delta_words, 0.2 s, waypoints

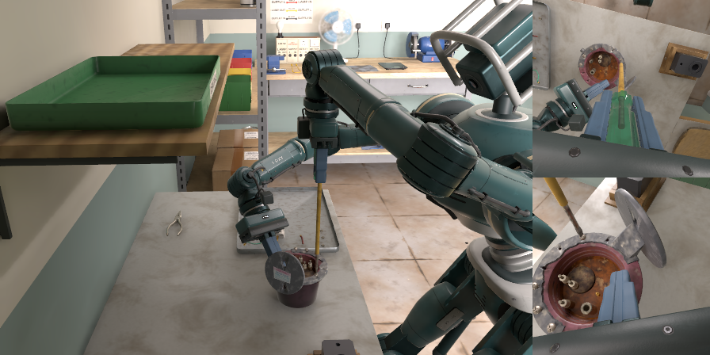R 25 603 919, 40 69 -60, -77 -10 -63, 0. L 103 370 885, 1 100 1, 1 1 -100, 23. Base. Camera 703, 0 39 92, 100 1 0

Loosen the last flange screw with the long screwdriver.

R down 6 away 1 tipaway 1 L left 2 down 6 ccw 5 close 23 B500500500
